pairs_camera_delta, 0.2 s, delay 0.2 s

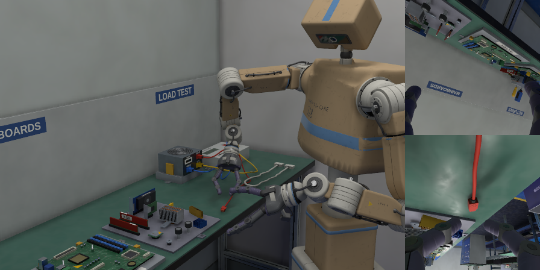R 86 213 1677, -16 90 -41, 96 5 -27, 27, tips 0 -22 146, 0 22 147. L 83 203 1215, -89 29 35, -9 63 -77, 126, tips 0 75 146, 0 -74 147. Base. Camera 689, -2 -97 -25

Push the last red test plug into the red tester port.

R: position x=-3 y=+33 z=-12 rotation rx=+2.8 ry=-2.1 rz=+10.8 grip=-1 index index_x=+0 index_y=+0 index_z=+0 | L: position x=+0 y=+0 z=+0 | base forward=+0 left=+0 turn_left=+0.0
